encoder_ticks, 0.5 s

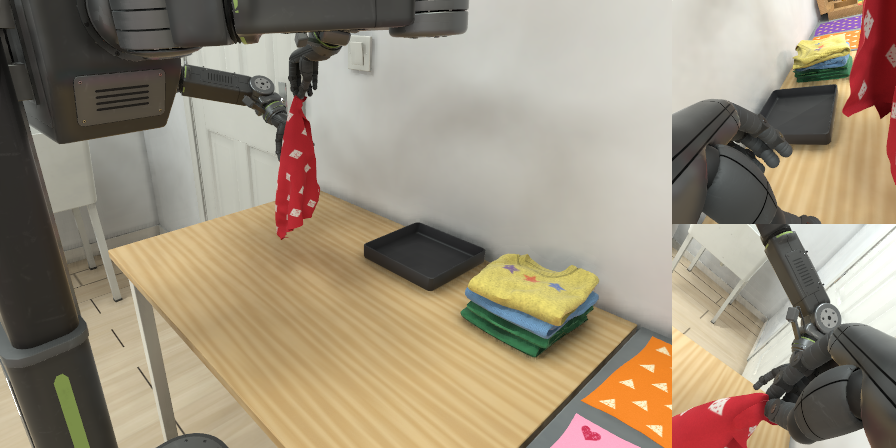R joints 93 41 -95 114 103 -41 -16, 444 4 1146, 2 17 -98, 12 98 17, 0, tips 14 38 102, 18 49 106, 4 49 106, -11 42 102, -23 44 92. L joints 55 43 -70 69 121 -59 -48, 533 160 963, -31 -34 -89, -52 84 -14, 49, tips 13 -9 104, 18 -70 105, 3 -70 105, -11 -71 102, -23 -73 92. Torso joints 849. Base. Camera -179 -772 1311, 62 67 -42, 73 -68 -1
3107,2518,971,3341,3217,1586,1861,0,14,38,102,18,49,106,4,49,106,-11,42,102,-23,44,92,2676,2533,1253,2832,3423,1376,1504,49,13,-9,104,18,-70,105,3,-70,105,-11,-71,102,-23,-73,92,849,0,0,2048

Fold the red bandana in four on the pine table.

3082,2518,999,3341,3314,1531,1709,0,15,53,95,17,37,100,4,42,103,-11,43,102,-23,44,92,2600,2514,1273,2823,3496,1441,1581,52,13,-7,105,18,-72,105,3,-71,105,-11,-72,102,-23,-74,92,852,0,0,2048
